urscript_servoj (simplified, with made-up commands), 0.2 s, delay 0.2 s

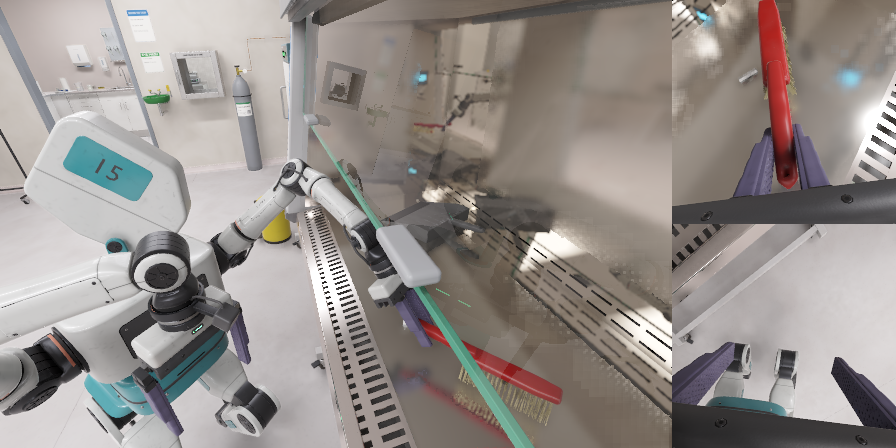R joints 147 18 -114 84 -38 95 -123, 396 -80 147, 0 0 -100, 0 -100 0, 128. L joints -37 147 34 85 -62 45 27, 653 267 70, 60 -7 -80, -12 -99 0, 23. Torso joints 91. Camera 756 -226 629, -48 72 -49, 84 53 -5
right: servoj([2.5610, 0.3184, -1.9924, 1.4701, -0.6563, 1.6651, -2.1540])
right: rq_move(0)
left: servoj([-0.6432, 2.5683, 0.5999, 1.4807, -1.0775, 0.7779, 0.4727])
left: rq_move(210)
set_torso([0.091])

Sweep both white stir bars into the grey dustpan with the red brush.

right: servoj([2.5620, 0.3195, -1.9921, 1.4714, -0.6560, 1.6646, -2.1537])
left: servoj([-0.6542, 2.5531, 0.6352, 1.4973, -1.1473, 0.7852, 0.5525])
left: rq_move(255)
